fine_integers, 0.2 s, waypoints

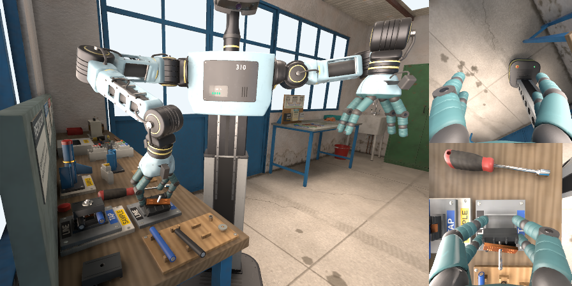R 391 -201 59, -25 -23 -94, -63 77 -2, 37, tips 19 -27 131, 19 27 131, -19 35 132, -19 -36 132. L 366 361 252, 0 0 -100, 0 -100 0, 112, tips 19 66 131, 19 -66 131, -19 -66 131, -19 66 131. Base. Camera 922 -12 327, -97 -4 -22, -5 100 3
39057,-20061,5878,9451,-26492,1869,3737,1852,-2696,13084,1857,2661,13096,-1857,3519,13207,-1857,-3597,13220,36553,36125,25229,31397,15,-48,11170,1857,6606,13106,1857,-6611,13103,-1857,-6612,13103,-1857,6607,13105,0,0,0

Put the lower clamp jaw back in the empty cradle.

37545,-21312,5842,9854,-27671,2069,3779,1853,-2715,13087,1857,2694,13103,-1857,-1076,11404,-1857,1099,11416,36518,36080,25258,31411,16,-17,11170,1857,6606,13106,1857,-6611,13103,-1857,-6612,13103,-1857,6607,13105,-2,8,0
